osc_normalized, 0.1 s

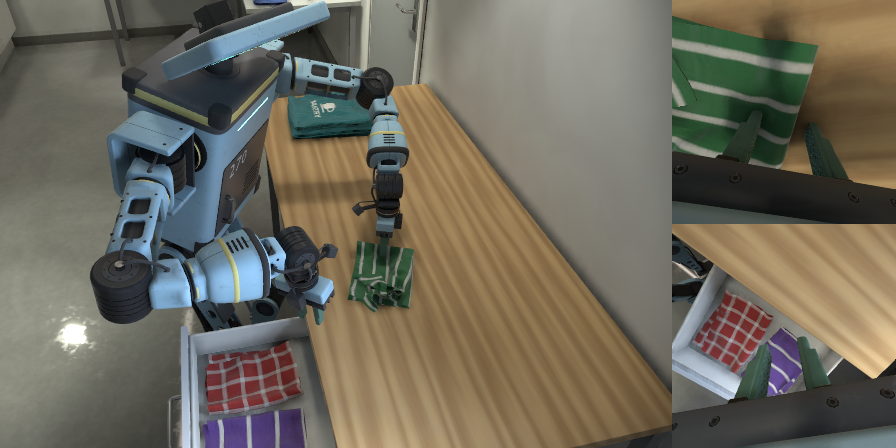R 393 -337 981, 7 12 -99, 98 -17 5, 31. L 448 127 800, 1 -7 -100, -14 99 -7, 50. Base. Camera 689 -1074 1893, -24 73 -64, 95 31 0

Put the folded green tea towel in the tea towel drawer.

[0.000, 0.000, 0.000, 0.000, 0.000, 0.000, 0.44, 0.001, 0.000, -0.011, 0.000, 0.000, 0.000, 0.09, 0.000, 0.000, 0.000]
